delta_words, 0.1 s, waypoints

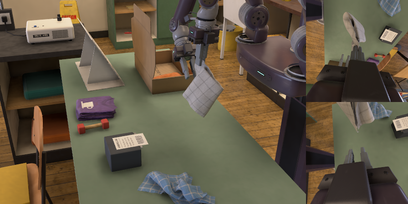R 145 588 1346, 19 69 -69, -97 1 -26, 24. L 161 482 1219, -8 100 -2, -91 -8 -41, 2. Base. Camera 815, 0 47 89, 100 1 0

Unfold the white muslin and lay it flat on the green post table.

R right 4 down 7 near 13 tipaway 1 L left 1 up 1 tipnear 1 cw 6 close 1 B500499500
